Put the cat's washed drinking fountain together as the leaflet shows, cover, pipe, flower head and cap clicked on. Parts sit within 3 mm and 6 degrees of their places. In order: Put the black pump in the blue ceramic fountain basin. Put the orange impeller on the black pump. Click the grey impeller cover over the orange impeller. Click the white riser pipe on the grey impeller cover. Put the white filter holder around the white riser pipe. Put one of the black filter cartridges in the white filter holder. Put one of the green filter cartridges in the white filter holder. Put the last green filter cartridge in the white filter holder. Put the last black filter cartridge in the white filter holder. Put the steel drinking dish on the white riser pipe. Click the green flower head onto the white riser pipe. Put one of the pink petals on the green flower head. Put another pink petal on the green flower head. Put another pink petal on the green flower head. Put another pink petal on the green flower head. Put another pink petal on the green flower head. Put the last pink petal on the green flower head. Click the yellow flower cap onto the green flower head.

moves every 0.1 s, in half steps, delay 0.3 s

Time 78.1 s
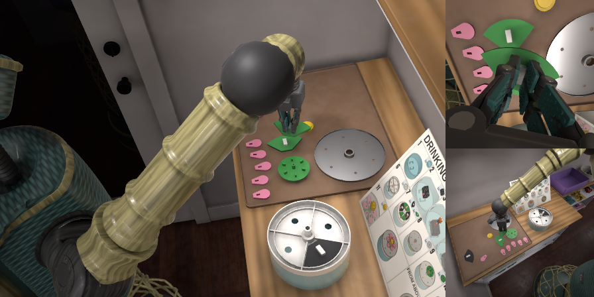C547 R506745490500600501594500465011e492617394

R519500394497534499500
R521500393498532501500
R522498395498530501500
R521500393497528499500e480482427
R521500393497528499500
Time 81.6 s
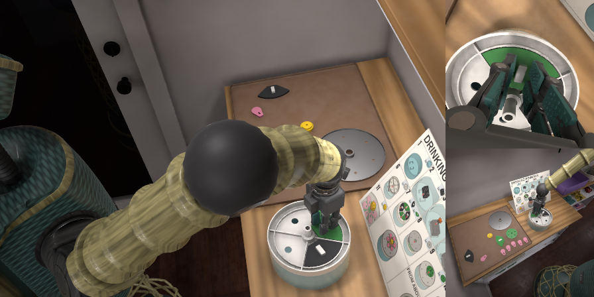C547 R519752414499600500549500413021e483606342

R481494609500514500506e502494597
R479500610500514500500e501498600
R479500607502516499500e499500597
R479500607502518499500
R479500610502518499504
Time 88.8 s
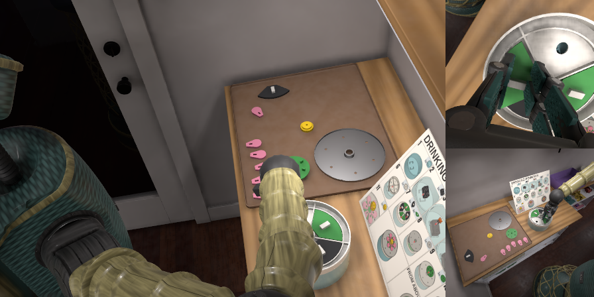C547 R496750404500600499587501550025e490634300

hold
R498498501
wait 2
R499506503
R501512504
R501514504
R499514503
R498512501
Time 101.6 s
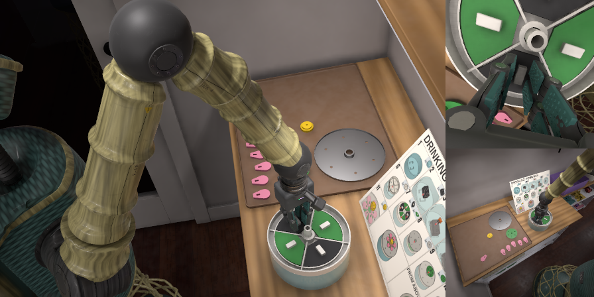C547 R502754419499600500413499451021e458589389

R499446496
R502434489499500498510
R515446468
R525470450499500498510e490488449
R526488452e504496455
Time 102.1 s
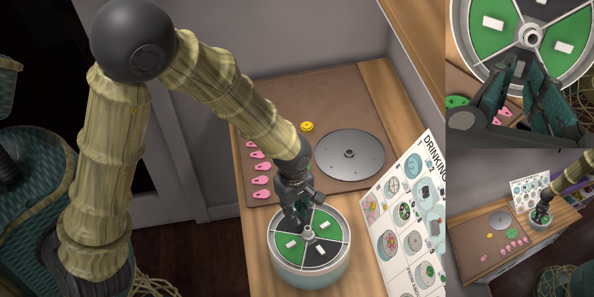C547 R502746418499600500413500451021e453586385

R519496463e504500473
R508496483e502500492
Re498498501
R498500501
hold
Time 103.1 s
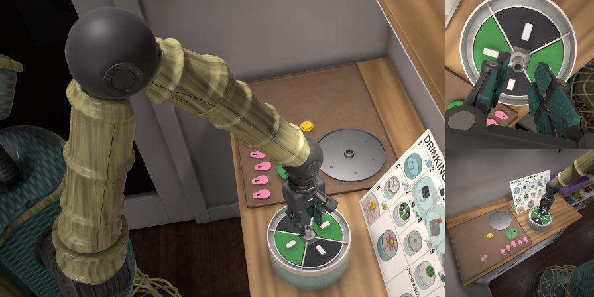C547 R508740408500600500413500451036e448583374

R532474570500494500500
R542486590500492500500
R547494596500492500500e536522548
R547500596500490500500
R547500596502488499500
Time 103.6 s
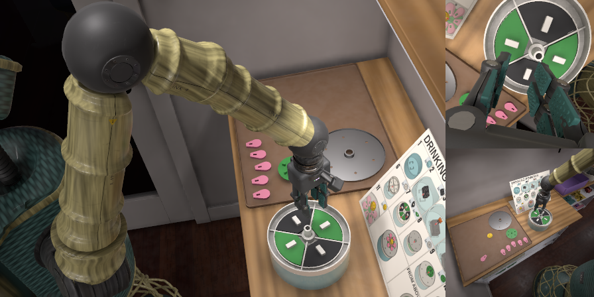C547 R513734418500600500415500448036e447582377

R545500597503488501500
R546500599502488499500
R547500596502488499500e539536548
R547500596502488499503e541538545
R547500596502488499500e538542547
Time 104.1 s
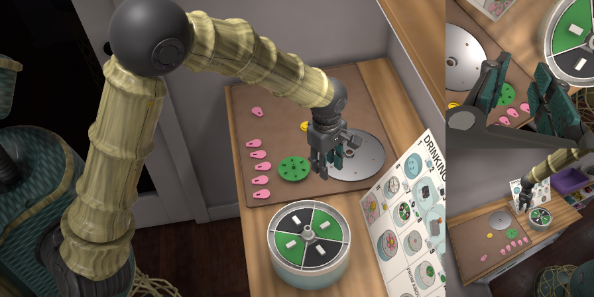C547 R526733445500600500420499440036e457589392

R547502596502490499500
R546506595502490499500
R543514591502490499500
R537536574
R528558553502496499500
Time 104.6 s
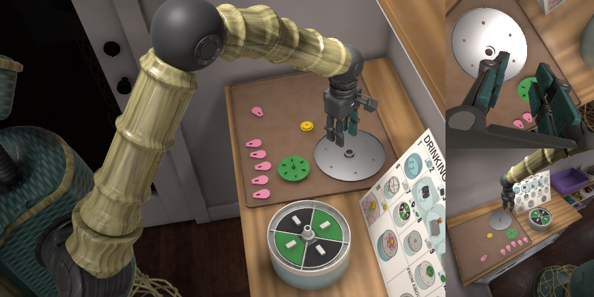C547 R538734471500600500427500432039e467600406

R515574531e535550535
R506582513e532546527
R502586503e530544523
R500582500e526540521
R499564498e519532518
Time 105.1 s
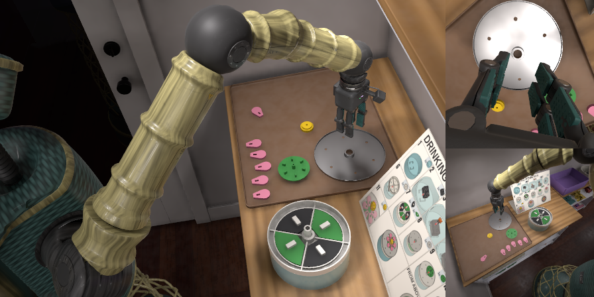C547 R546747486500600500430500428039e476615420

R499542498e512522511
R497518499e506510506
R497504499e501502502
hold
hold
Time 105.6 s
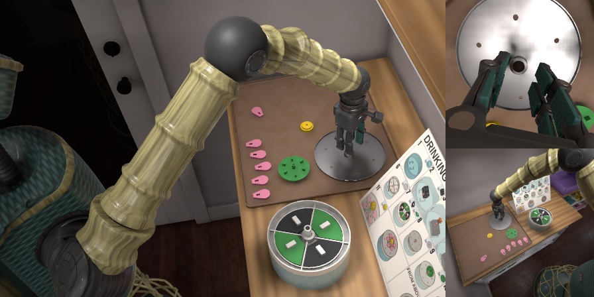C547 R546765487500600500430500428039e482625425

R501508502
R499520503
R499532503
R499538503
R499534503
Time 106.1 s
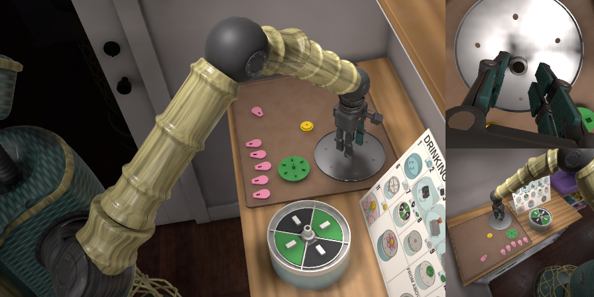C547 R546766487500600500430500428039e483625426

R500524500
R499512498
hold
hold
R498500501498500501461
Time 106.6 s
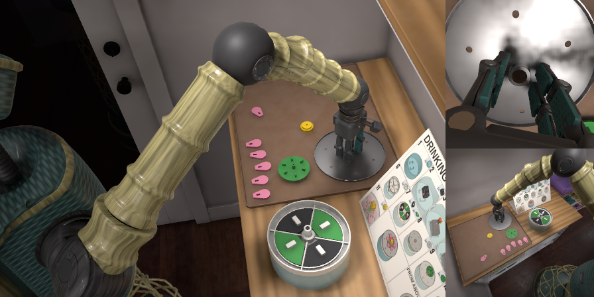C547 R546774487500600500430500428039e485630429

hold
R501500502500500500500
hold
hold
hold
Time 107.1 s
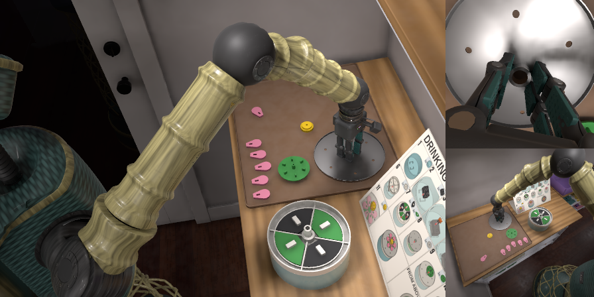C547 R546774487500600500430499428027e485631429

R500484500
R500462500
R498428501e483460475
R496402498
R496386493
R491390482
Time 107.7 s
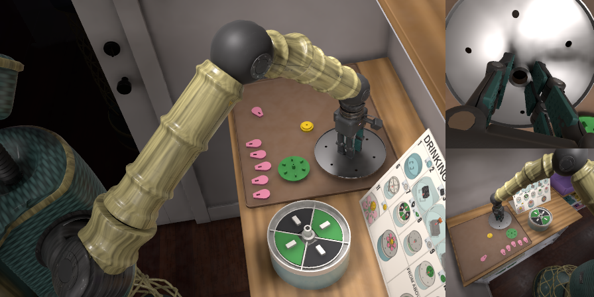C547 R546770487500600500430500428027e484629428

R479410457500504500500
R465436429500508500500
R457464409500510500500e466440438
R453486399498512501500e472448439
R452498398498516501500
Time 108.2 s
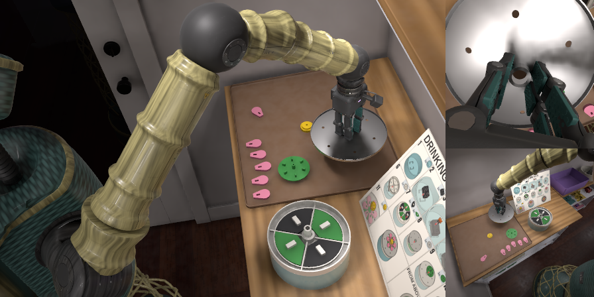C547 R543743480500600500429500430027e475612418

R452498398498516501500
R450498399498516501500
R450498399498518501500
R451498396498518501500e468464444
R452498398500516500500e470468440
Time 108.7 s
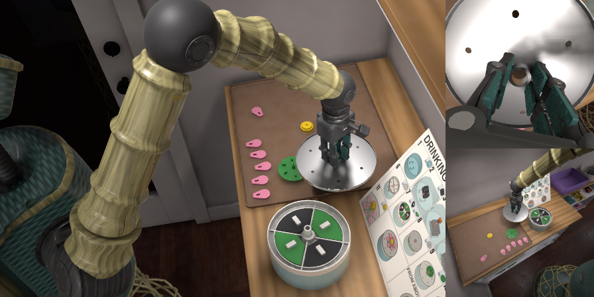C547 R530741453500600500420501439027e465597402

R451498396500516500500
R452498398498516501500
R453498404498514501500
R457502413498512501500
R470506436
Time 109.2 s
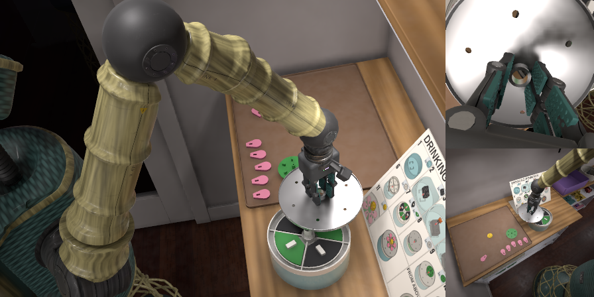C547 R517741425500600501412501453027e456588388

R482510462e500498478
R492506484e504502488
Re502500499
hold
hold
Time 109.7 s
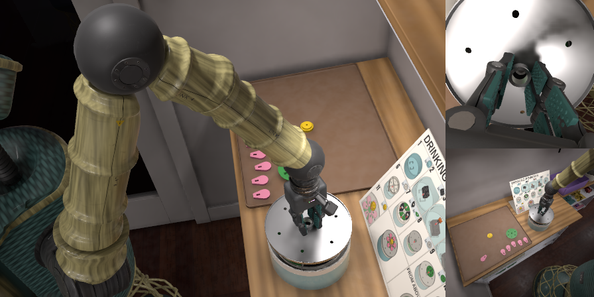C547 R508743408500600501409500459027e450584377

hold
R500502500
R500506500
R498508501
R498506501
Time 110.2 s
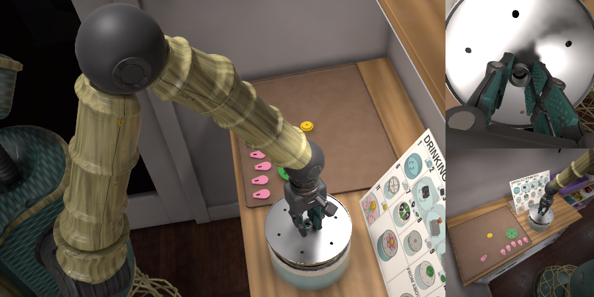C547 R508743408500600500409500459027e451584377

R498506501
R500506500
hold
hold
hold
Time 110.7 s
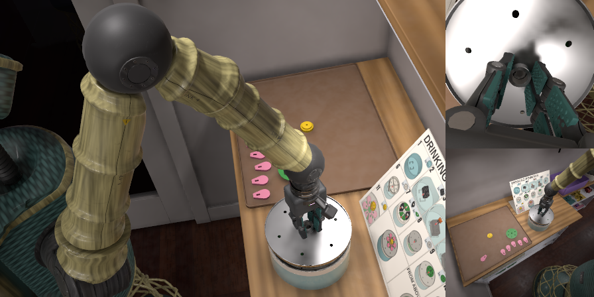C547 R508745408500600500409500459027e452584378

R497506499
R497516499500502500500
R498520501
R500518500
R499514498
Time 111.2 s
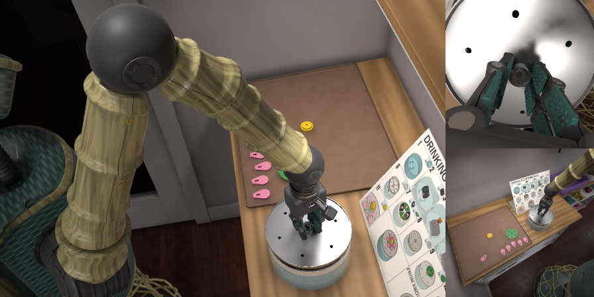C547 R508747408500600500409500459027e454585379

R498510501
R498504501
hold
hold
R500502500500500500510
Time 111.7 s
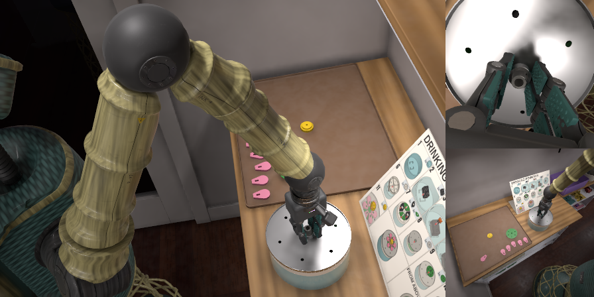C547 R508751408500600500408500460027e458587382

R500502500500500500508
hold
hold
R498494501
R498484501
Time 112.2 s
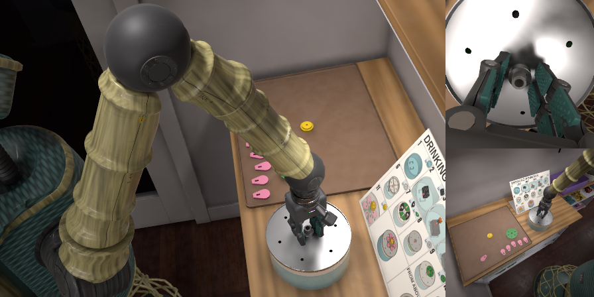C547 R508752408500600500408500460035e458588382

R498468501
R496452501
R494452499
R496464501
R498478501
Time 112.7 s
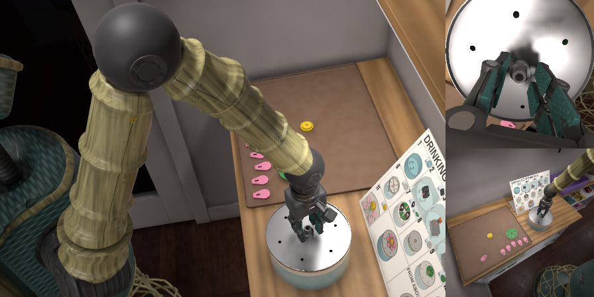C547 R508747408500600500408500460035e455586380

hold
hold
hold
hold
R501488504
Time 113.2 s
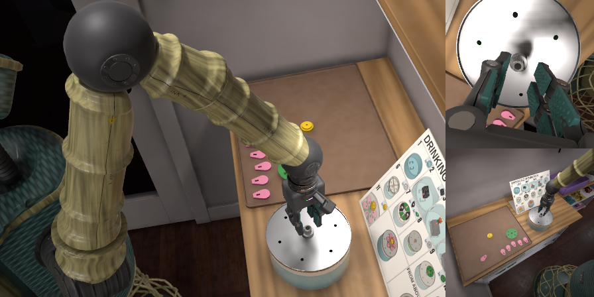C547 R507740408500600500408500460035e447582377

R500474514500498500497e480494492
R498468544499490498500e481494503
R499474575499482498496e490500521
R500486598500474500500e506506534
R500496605501466502497
R500498605501460502500
